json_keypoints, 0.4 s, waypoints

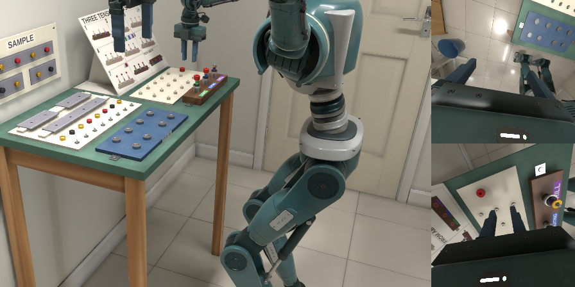R 498 -281 941, 0 0 -100, -99 11 0, 30. L 333 464 1205, 0 0 -100, 0 -100 0, 110. Base. Camera -126 1332 1466, 26 -85 -45, -95 -32 5
{"right": {"points": [497.9, -280.9, 1060.6, 522.8, -283.2, 940.6, 473.0, -277.9, 940.7]}, "left": {"points": [332.8, 464.2, 1325.2, 333.1, 399.2, 1205.1, 332.8, 529.2, 1205.2]}, "base": [0.0, 0.0, 0.000]}

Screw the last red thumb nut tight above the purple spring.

{"right": {"points": [533.9, -314.9, 1042.9, 552.2, -297.9, 922.9, 515.7, -332.3, 922.9]}, "left": {"points": [332.8, 464.4, 1325.1, 333.1, 399.4, 1205.1, 332.8, 529.4, 1205.1]}, "base": [0.0, -0.1, 0.000]}
